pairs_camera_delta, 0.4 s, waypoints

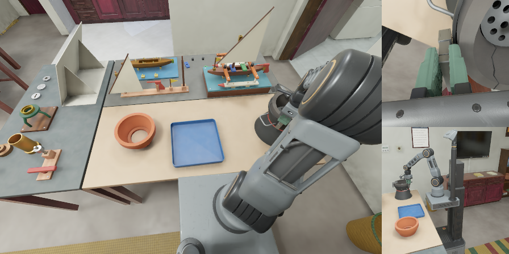R 384 -33 641, 1 54 84, 71 -60 38, 13. Base. Head -5 57. Camera 739, -1 -54 -84

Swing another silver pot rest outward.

position x=+0 y=+1 z=+1 rotation rx=+0.1 ry=-0.5 rz=-0.4 grip=+23 | base forward=+0 left=+0 turn_left=+0.1 | head pan=-0.8 tilt=-0.5
